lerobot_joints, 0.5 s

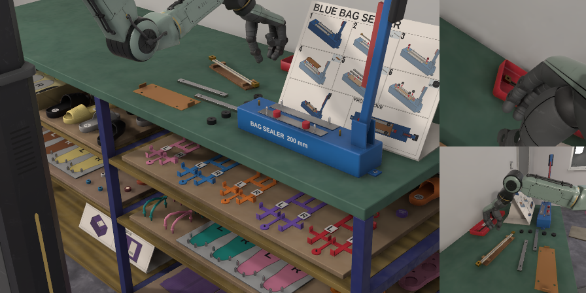R joints -7 22 83 -16 -70 19, 728 38 70, -1 -7 -100, 98 -22 1, 23, tips 19 33 148, 31 76 150, 8 76 150, -13 48 79. Torso joints 716. Base. Camera -673 -1318 795, 59 66 -46, 73 -68 -5
{"j1.pos": -6.7, "j2.pos": 22.3, "j3.pos": 82.6, "j4.pos": -15.7, "j5.pos": -70.4, "j6.pos": 18.9, "grip.pos": 20, "thumb_x.pos": 19.3, "thumb_y.pos": 33.2, "thumb_z.pos": 148.2, "index_x.pos": 30.7, "index_y.pos": 75.7, "index_z.pos": 150.0, "middle_x.pos": 8.0, "middle_y.pos": 75.6, "middle_z.pos": 149.8, "ring_x.pos": -13.3, "ring_y.pos": 48.1, "ring_z.pos": 79.3, "t1.pos": 715.5, "forward.pos": 0.0, "left.pos": 0.0, "turn_left.pos": 0.0}

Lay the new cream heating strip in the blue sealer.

{"j1.pos": -10.4, "j2.pos": 19.3, "j3.pos": 86.9, "j4.pos": -16.9, "j5.pos": -72.5, "j6.pos": 23.1, "grip.pos": 17, "thumb_x.pos": 19.5, "thumb_y.pos": 36.3, "thumb_z.pos": 148.6, "index_x.pos": 30.7, "index_y.pos": 75.2, "index_z.pos": 149.4, "middle_x.pos": 8.4, "middle_y.pos": 75.5, "middle_z.pos": 149.8, "ring_x.pos": -13.3, "ring_y.pos": 48.6, "ring_z.pos": 79.9, "t1.pos": 715.5, "forward.pos": 0.1, "left.pos": 0.0, "turn_left.pos": 0.0}
